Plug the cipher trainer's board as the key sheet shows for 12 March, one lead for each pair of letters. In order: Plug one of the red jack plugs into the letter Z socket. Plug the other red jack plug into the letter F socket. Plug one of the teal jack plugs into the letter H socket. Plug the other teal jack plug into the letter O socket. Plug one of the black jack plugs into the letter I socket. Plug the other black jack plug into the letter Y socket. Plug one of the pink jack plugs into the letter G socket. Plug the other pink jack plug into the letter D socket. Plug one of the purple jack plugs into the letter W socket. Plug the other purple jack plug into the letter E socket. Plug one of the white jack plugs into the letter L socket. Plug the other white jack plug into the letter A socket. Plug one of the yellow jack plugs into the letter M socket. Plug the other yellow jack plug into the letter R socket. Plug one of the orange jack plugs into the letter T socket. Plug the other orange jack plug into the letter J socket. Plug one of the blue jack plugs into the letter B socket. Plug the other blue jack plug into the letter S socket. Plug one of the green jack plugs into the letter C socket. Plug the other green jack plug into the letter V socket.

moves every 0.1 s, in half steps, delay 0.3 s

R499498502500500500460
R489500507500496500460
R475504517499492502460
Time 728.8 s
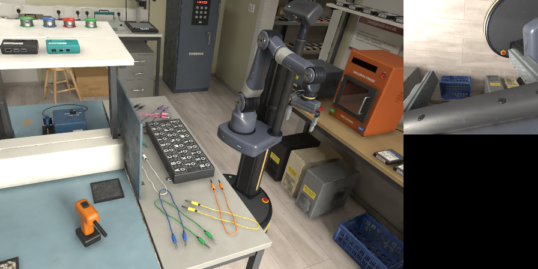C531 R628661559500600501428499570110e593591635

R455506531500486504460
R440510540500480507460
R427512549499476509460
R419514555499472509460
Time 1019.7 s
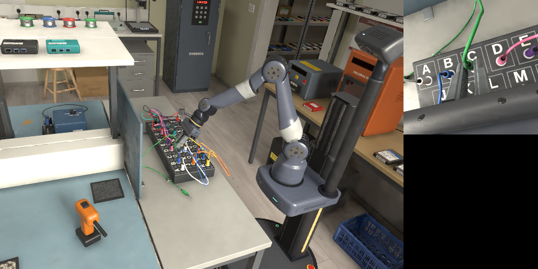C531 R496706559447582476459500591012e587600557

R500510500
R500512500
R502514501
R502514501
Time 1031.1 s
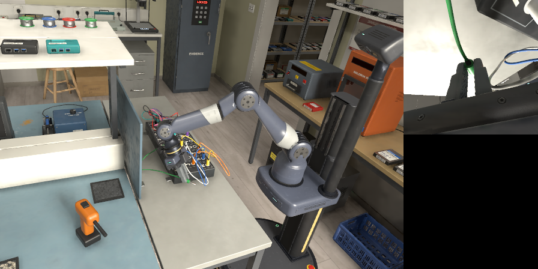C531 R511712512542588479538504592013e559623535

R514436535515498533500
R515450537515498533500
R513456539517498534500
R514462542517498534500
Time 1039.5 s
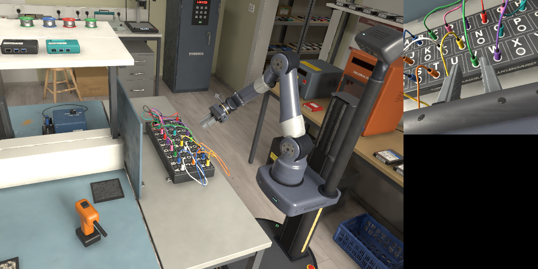C531 R526696601425557467460501591030e602599578

R512474519518478476500
R513478517519480474500
R511478516520482472500
R512478515522486472500
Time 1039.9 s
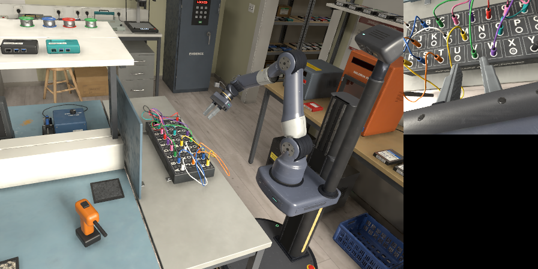C531 R530686605440571462445497583030e608595573

R510480514521488473500
R509482512519492477500
R507486511514494481500
R505490508511496486500
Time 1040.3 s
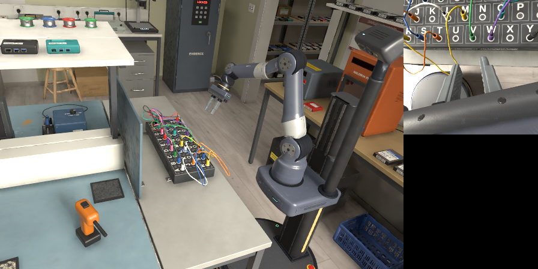C531 R532682609459585467435498576030e607595571

R504494505508498491500
hold
hold
hold
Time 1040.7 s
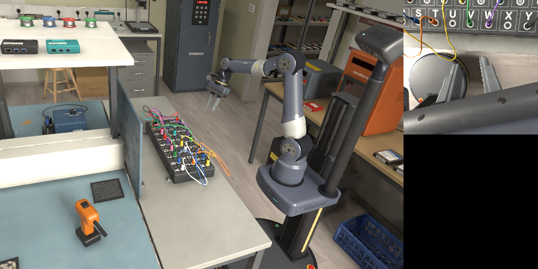C531 R534679611474594476431500572030e605595570

hold
hold
R499502497
hold
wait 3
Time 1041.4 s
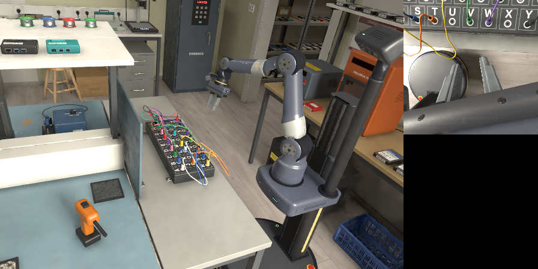C531 R534679611475594476431500572030e605595569

hold
hold
hold
hold
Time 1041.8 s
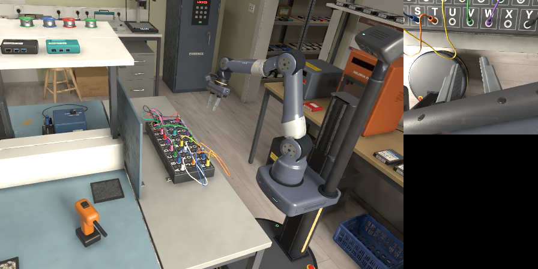C531 R534679611475594476431500572030e605595569

hold
hold
hold
hold
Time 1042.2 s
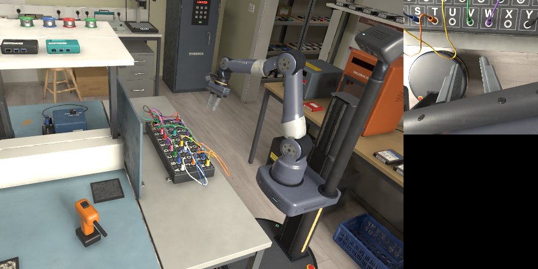C531 R534679611475594476431500572030e605595569

done
